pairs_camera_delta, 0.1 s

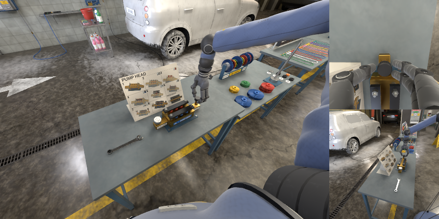R 229 -82 882, 1 69 73, 45 65 -62, 42, tips 0 -33 176, 15 31 178, -15 31 178. Base. Head -15 46. Camera 695, 0 -69 -72

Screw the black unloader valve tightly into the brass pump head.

position x=-1 y=+0 z=-1 rotation rx=-0.1 ry=-17.3 rz=-18.1 grip=-1 thumb thumb_x=+0 thumb_y=+0 thumb_z=+0 index index_x=+0 index_y=+0 index_z=+0 middle middle_x=+0 middle_y=+0 middle_z=+0 | base forward=+0 left=+0 turn_left=+0.0
